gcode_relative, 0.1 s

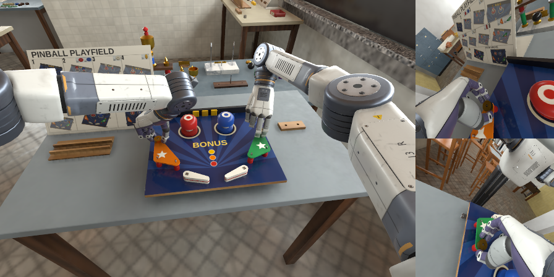R 609 -242 892, -2 1 -100, -93 36 3, 25, tips 15 26 124, 24 67 125, 6 67 125, -10 40 66, -21 39 60. L 610 88 894, 0 0 -100, -52 -86 0, 25, tips 15 -27 124, 24 -66 125, 6 -67 125, -10 -40 66, -22 -39 60. Base. Head -7 44. Camera 132 -10 1334, 72 -9 -69, -12 -99 0

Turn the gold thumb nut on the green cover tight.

T1 G91 G1 X0.0 Y0.0 Z0.0 A0.0 B0.0 C0.0 S18.7
T1 M100 (thumb) 0.0 0.9 0.0
T1 M100 (index) 0.0 -1.0 0.0
T1 M100 (middle) 0.0 -1.2 0.0
T2 G91 G1 X0.0 Y0.0 Z0.0 A0.0 B0.0 C0.0 S16.6
T2 M100 (thumb) 0.0 -1.0 0.0
T2 M100 (index) 0.0 1.5 0.0
T2 M100 (middle) 0.0 1.3 0.0
